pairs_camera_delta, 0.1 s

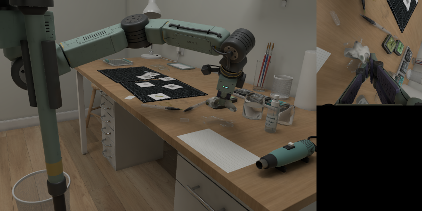R 219 -19 895, 4 57 82, 37 -77 51, 2. Camera 1101, 4 -94 -34

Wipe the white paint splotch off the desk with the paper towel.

position x=+10 y=+13 z=-2 rotation rx=-6.3 ry=+4.0 rz=-4.5 grip=+3
